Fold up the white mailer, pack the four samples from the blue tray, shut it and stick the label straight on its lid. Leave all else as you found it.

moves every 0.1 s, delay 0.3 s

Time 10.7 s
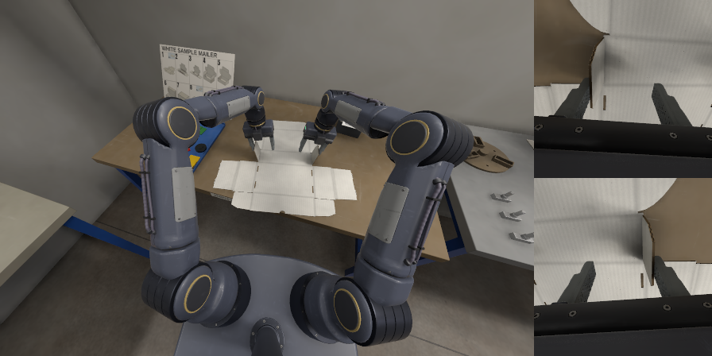C555 R544637383484599502598516489070e569555309 L496638388516599498598484490073e451556323 E506554

R490512500501500510500 L510512498499500490500
R489513500501500509500 L511513498499500490500
R490512500501500508500 L509512498499500492500
R493511500501500507500 L506511498500500493500
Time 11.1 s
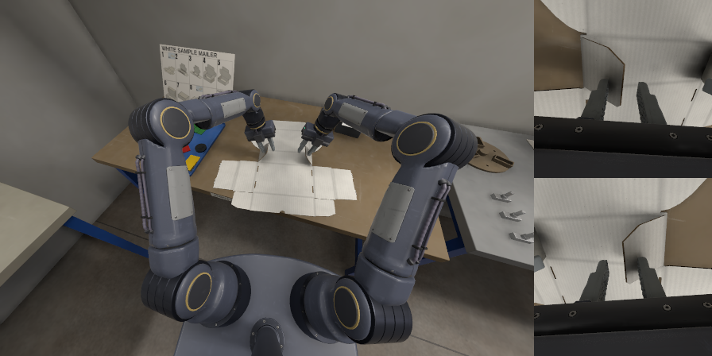C555 R538639384467594503594533490035e573557310 L502640388533594497594467490035e446558325 E506554

R495509500501500505500 L504510499500500495500
R497507499501500503500 L503508499500500497500
R498504499
R499502499500500501500 L501501499500500499500
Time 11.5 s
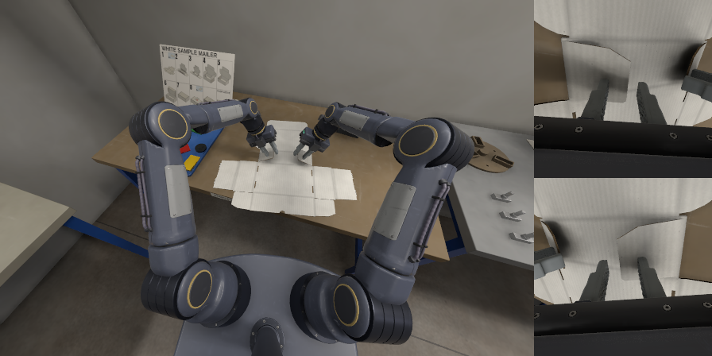C555 R534645384456590505589544491035e577560311 L506645387544590495589456490034e443562327 E506554

L500500499
hold
R500499499
R500490499 L500490499
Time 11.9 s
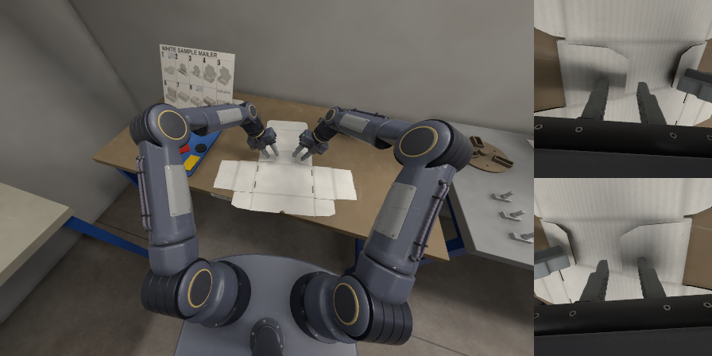C555 R533647384453588505588547491035e578562312 L507647387547588495588453491035e442563328 E506554

R500473499 L500473499
R502457497500500499540 L498456497500500501540
R506448493500500498540 L493449495500500502540
R517457484499500494540 L480458488501500506540
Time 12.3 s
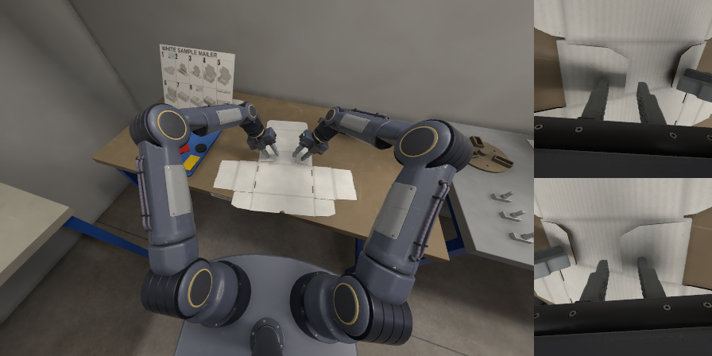C555 R533647384453588505588547491035e578561312 L507647387547588495588453491034e442563328 E506554

R533477471499500488540 L461477478501500512540
R545494460498500484534 L448493470501500516538
R549502458498500483500 L444502469502500517500
R549509461498500485500 L445509472502500515500e484484474
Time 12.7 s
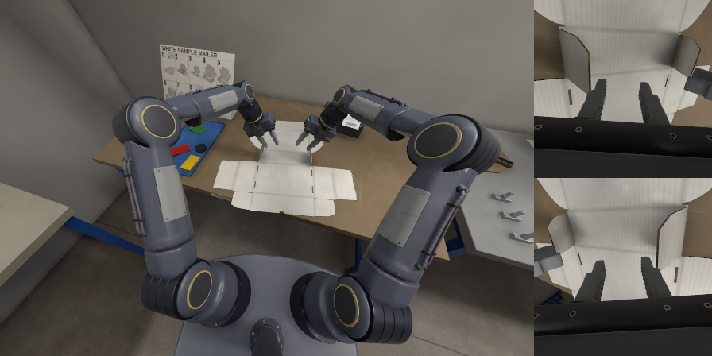C555 R537627381457590505590543490051e577553304 L503628385543590496590457490047e441554321 E506554

R549516464498500486500 L444516475501500514500
R549522468498500488500 L444522478500500512500
R549526469499500489500 L445526480500500511500
R539528475499500492500 L457528484501501508500
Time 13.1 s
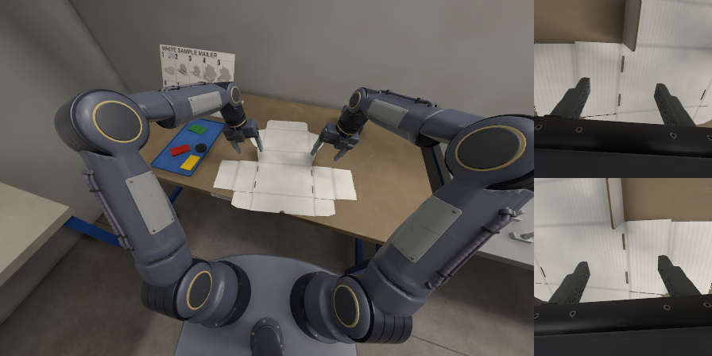C555 R556627365478598503597522489085e579544290 L480628373522598499597478490085e435544308 E506554

R522530485499499495500 L475530490501501505500
R511525493 L488525495
R503513497500500499500 L497513498
hold
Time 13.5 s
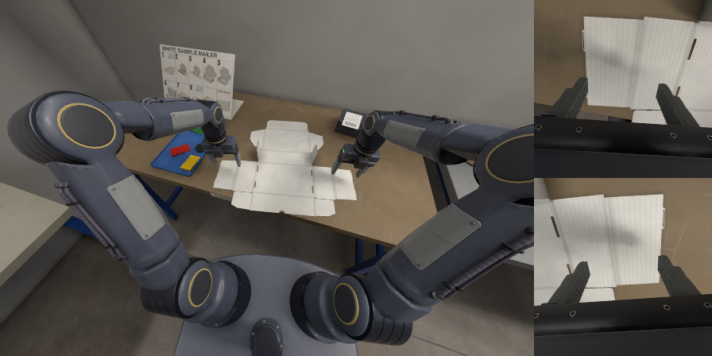C555 R576638353493600501599507489085e582541284 L459638365507600500599493489085e430542302 E506554

hold
hold
R500510500 L500510500
R500520500 L500519501
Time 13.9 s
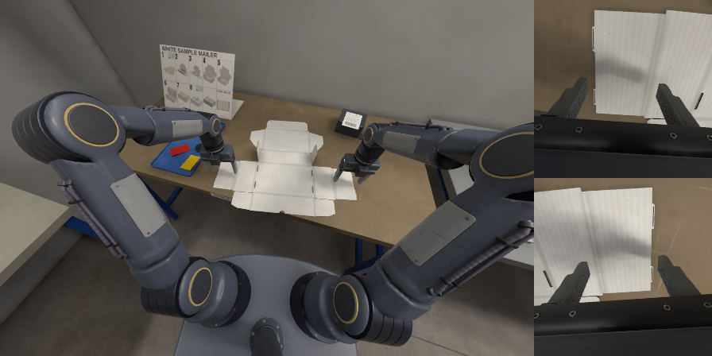C555 R578645351495600501599505490085e583542285 L456645364505600500599495489085e429543303 E506554

R500521500 L500520501
R498514500e504506508 L501513500
R496505499 L503506498
R496501499 L505502498
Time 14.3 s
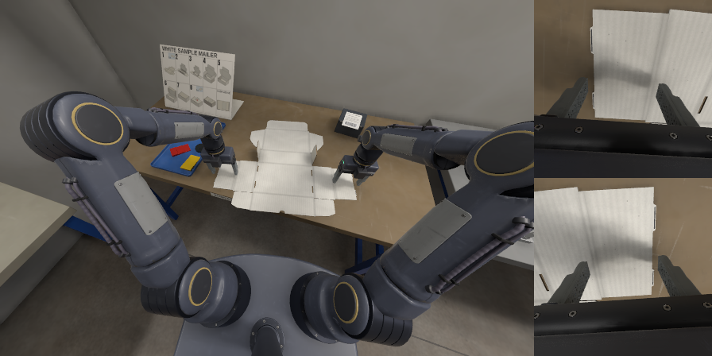C555 R578647351495600501599505489085e583544288 L456648364505600500599495489085e430544306 E506554

R495501500 L506501498
R495500500 L506501498
R495498500500500498500 L505498498500500502500
R496496500500500495500 L504496499500500505500
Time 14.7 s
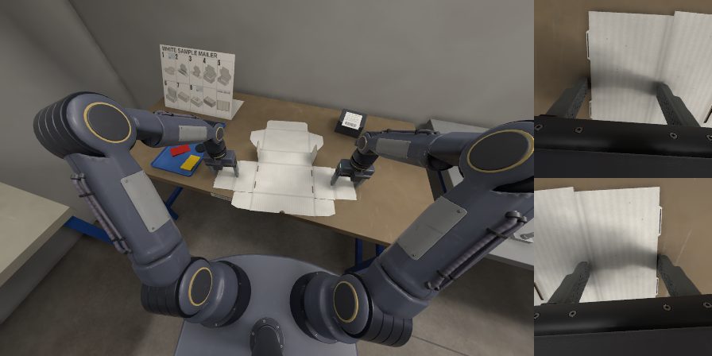C555 R578652352496600501599504489085e584545289 L456652365504600500599496489086e431545308 E506554

R495493499499500492500 L505493499501500508500
R494491499499500488500 L506491498501500512500
R492490500498500484500 L508490498502500516500
R490489501498500481500 L510489498502500519500
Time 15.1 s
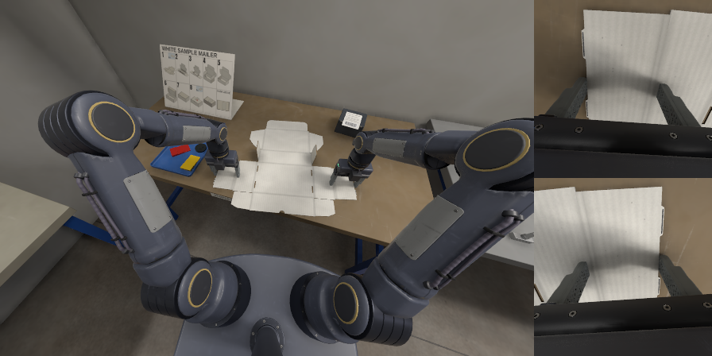C555 R577652352499600500599501489086e582545290 L457652364501600500599499489087e433545308 E506554

R489489501498499480500 L511490498502500520500
R487491501498499480500 L513491498503501520500
R486493501498500481500 L514492498503501519500
R486493501499500482500 L515493498502500517500
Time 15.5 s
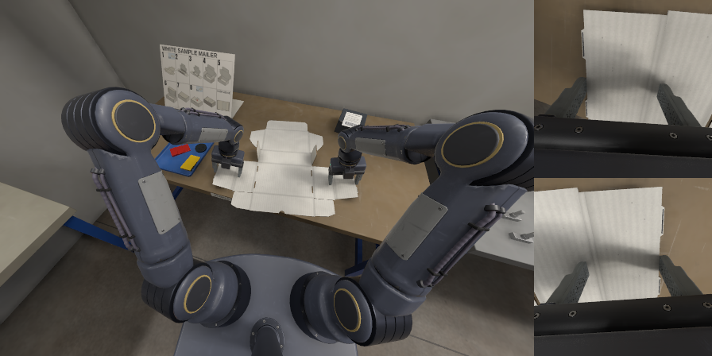C555 R576648352524597497596476489087e573543293 L458648364476597502596525490088e443543308 E506554

R486495501500499490507 L514495498501500510507
R487496501500499498500 L513496498
hold
R494500500
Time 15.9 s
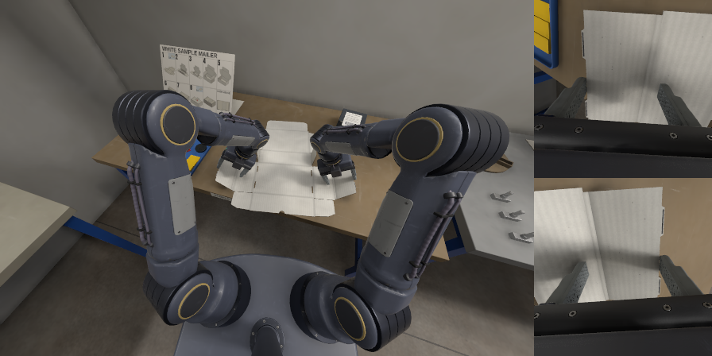C555 R572644352553585494584447490088e559544299 L462644364447585505584553492088e458545311 E506554

L504502499
hold
R496502500
hold
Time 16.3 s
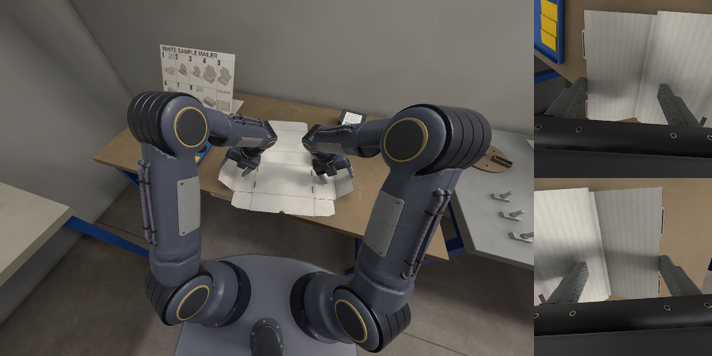C555 R570643353556583494582444491088e557544299 L464643364444583506582556492088e461545311 E506554

hold
hold
R503490493501500507514 L496490493499501492514
R508479483502500515512 L490479485499501485512
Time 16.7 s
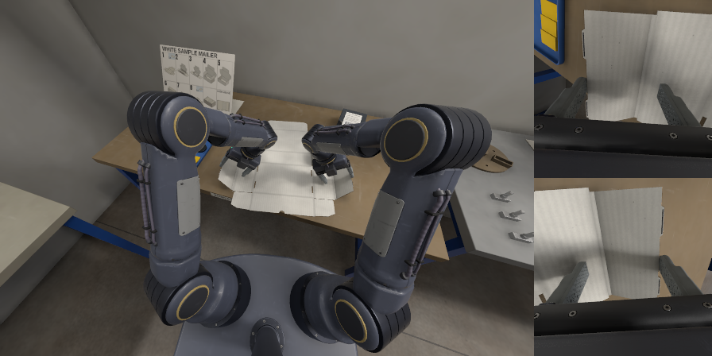C555 R570643353556583494582444491088e557544299 L464643364444583506582556492088e461545311 E506554

R499474467503500526500 L495474468498500474500
R481480457503500535500 L510480454496500465500
R462494455504500534500 L527494448496500466500
R451511461503500528500 L539511451497500472500
